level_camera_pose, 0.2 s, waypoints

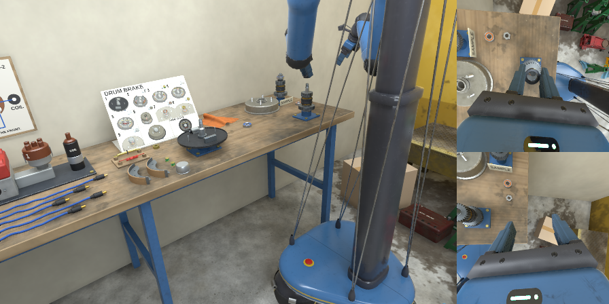R 577 294 1661, -20 82 54, 67 -29 68, 75. L 375 340 1576, 37 91 21, 46 1 -89, 31. Base. Camera 569, -3 43 90, 100 8 0
R644573665480582554567471568075 L594585644537591521546501411031 B500500500

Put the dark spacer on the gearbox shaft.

L594587644537591521546501411000
